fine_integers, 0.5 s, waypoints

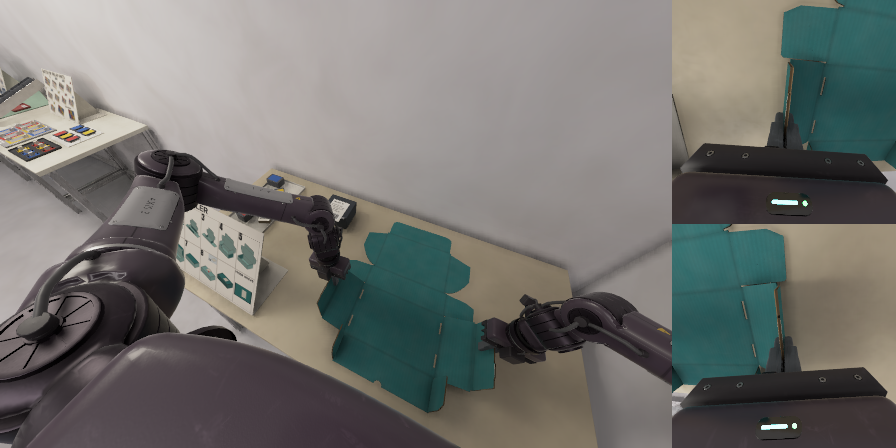R 426 -256 89, 1 13 -99, 0 -99 -13, 2. L 425 186 90, 0 -13 -99, 0 -99 13, 2. Base. Head 26 49. Camera 126 34 748, 59 29 -75, 43 -90 0
42560,-25632,8902,-30107,-38,-89,200,42467,18600,9012,30133,69,61,200,0,0,0,4489,8494

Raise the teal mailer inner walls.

42639,-18226,13172,-31165,-13,-51,0,42529,11145,13228,31160,35,31,21,-9,-1,-4,4483,8494
